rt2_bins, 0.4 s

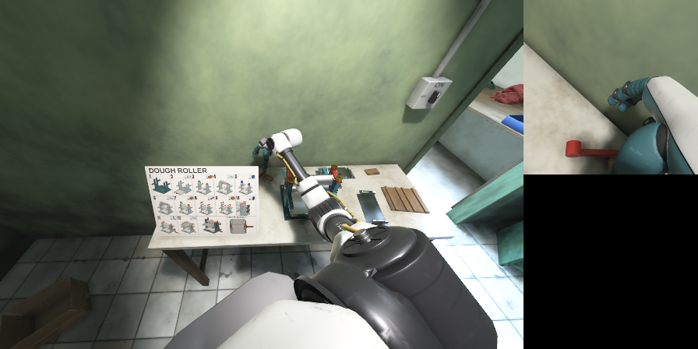R 572 -384 147, 8 33 -94, 99 -17 2, 92, tips 15 -7 124, 24 100 125, 6 101 125, -10 40 66, -21 39 59. Base. Head -34 47. Camera 58 -50 720, 56 -38 -73, -56 -83 0

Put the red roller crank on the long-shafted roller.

0 128 100 97 90 143 164 10 128 128 128 128 128 128 128 128 128 128 128 128 128 128 128 128 128 128 128 128
